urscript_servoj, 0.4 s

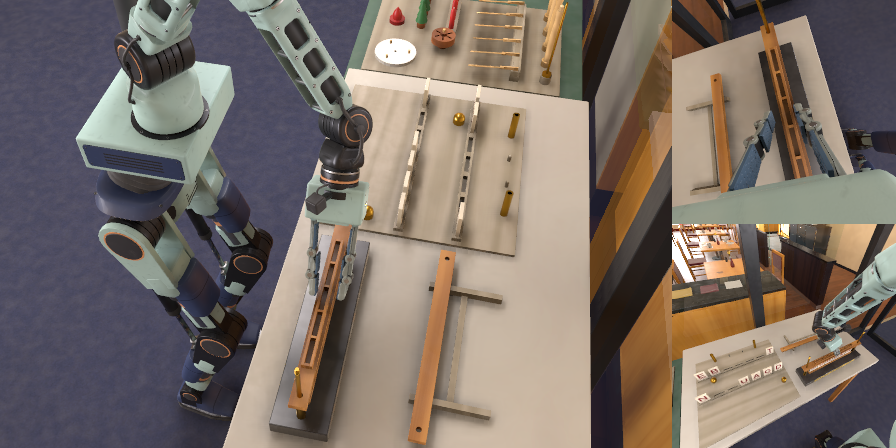R joints 34 28 18 125 -72 40 -47, 404 -267 141, 1 -52 -85, -100 -1 -1, 36. Torso joints 414. Base. Camera 565 -934 1145, -14 62 -77, 98 22 0
servoj([0.5928, 0.4974, 0.3189, 2.1799, -1.2491, 0.7065, -0.8237])
rq_move(188)
set_torso([0.414])
set_base([0.000, 0.000, 0.0000])

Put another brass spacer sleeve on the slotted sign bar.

servoj([0.5356, 0.4791, 0.3995, 2.0690, -0.9979, 0.7836, -0.7569])
set_base([0.000, 0.000, -0.0001])
